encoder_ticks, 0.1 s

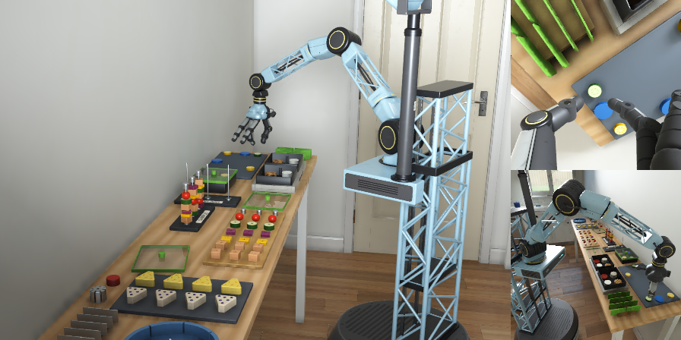R joints 23 45 27 80 -19 59 -75, 837 -76 969, 1 4 -100, 15 99 4, 42, tips 0 -33 176, 30 124 157, 0 31 178, -30 124 157. Torso joints 476. Base. Camera -1099 2315 1688, 61 -75 -27, -77 -63 0
2309,2559,2353,2962,1834,2717,1195,42,0,-33,176,30,124,157,0,31,178,-30,124,157,476,0,0,2048

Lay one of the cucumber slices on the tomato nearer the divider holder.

2335,2575,2399,2953,1796,2738,1014,42,0,-34,176,30,125,157,0,32,178,-30,124,157,476,0,0,2048
